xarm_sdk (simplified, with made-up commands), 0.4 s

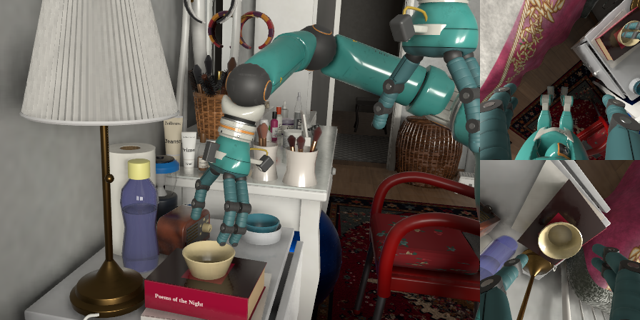R 626 -285 805, 26 -1 -96, 1 100 -1, 99, tips 0 -59 146, 12 57 147, -12 57 147. L 474 -13 1002, 0 0 -100, 0 -100 0, 126, tips 0 75 145, 12 -74 147, -12 -74 147. Camera 972 343 1094, -52 -82 -24, -85 53 3
right.set_servo_cartesian([626.0, -285.4, 804.8, -179.6, 15.2, 179.6])
right.set_gripper_position(664)
right.move_thumb(0.0, -58.6, 145.7)
right.move_index(11.5, 57.0, 146.9)
right.move_middle(-11.5, 57.2, 146.9)
left.set_servo_cartesian([474.0, -12.7, 1001.9, 180.0, 0.0, 0.0])
left.set_gripper_position(850)
left.move_thumb(0.0, 75.1, 145.4)
left.move_index(11.5, -74.0, 146.6)
left.move_middle(-11.5, -74.0, 146.6)

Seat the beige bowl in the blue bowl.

right.set_servo_cartesian([625.8, -285.9, 801.2, -179.6, 15.2, 179.6])
right.set_gripper_position(669)
right.move_thumb(0.0, -58.7, 145.7)
right.move_index(11.5, 57.1, 146.9)
right.move_middle(-11.5, 57.5, 146.9)
left.set_servo_cartesian([473.9, -12.8, 1001.9, 180.0, 0.0, 0.0])
